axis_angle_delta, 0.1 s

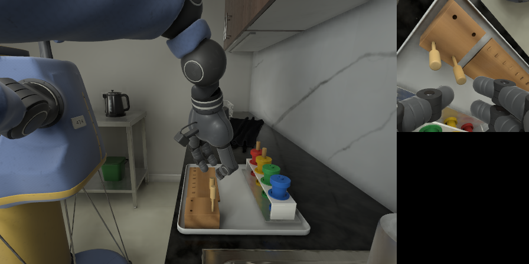R 609 -376 1003, 16 39 -91, -54 80 25, 20, tips 0 -22 177, 15 21 178, -15 20 178. Base. Camera 524 -839 1219, 9 96 -26, 100 -9 1

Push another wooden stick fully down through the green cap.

position: 0.1 0.1 -0.1; rotation: -0.29 0.95 0.10 0.6; gripper: 2.0; thumb: 0.0 -0.1 0.0; index: 0.0 0.0 0.0; middle: 0.0 -0.1 0.0
base: 0.0 0.0 0.0
